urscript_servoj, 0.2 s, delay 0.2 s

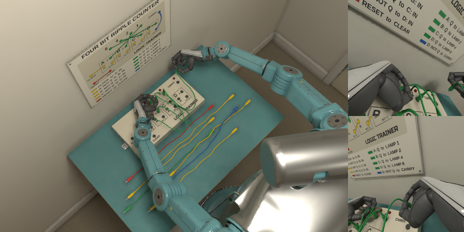R joints 61 27 -55 45 113 -37 -2, 671 -154 127, 0 82 -58, 100 0 0, 0, tips 18 38 106, 20 53 107, 6 44 63. L joints 52 3 -44 35 108 -21 3, 663 -17 76, 11 -94 -34, -98 -17 14, 0, tips 18 -39 106, 19 -53 108, 7 -45 63. Torso joints 339. Base. Camera 151 345 1387, 27 -26 -93, -69 -73 0
servoj([1.0602, 0.4650, -0.9543, 0.7932, 1.9770, -0.6521, -0.0339]) # right
rq_move(255) # right
set_thumb([0.018, 0.038, 0.106]) # right
set_index([0.020, 0.053, 0.107]) # right
set_middle([0.006, 0.044, 0.063]) # right
servoj([0.9097, 0.0468, -0.7641, 0.6067, 1.8815, -0.3714, 0.0498]) # left
rq_move(255) # left
set_thumb([0.018, -0.039, 0.106]) # left
set_index([0.019, -0.053, 0.108]) # left
set_middle([0.007, -0.045, 0.063]) # left
set_torso([0.339])
set_base([0.000, 0.000, 0.0000])

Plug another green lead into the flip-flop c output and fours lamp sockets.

set_thumb([0.019, 0.043, 0.103]) # right
set_index([0.020, 0.049, 0.104]) # right
set_middle([0.006, 0.045, 0.063]) # right
servoj([0.9072, 0.0437, -0.7551, 0.5993, 1.8852, -0.3735, 0.0350]) # left
set_thumb([0.018, -0.045, 0.103]) # left
set_index([0.020, -0.047, 0.104]) # left
set_base([0.000, 0.000, 0.0001])
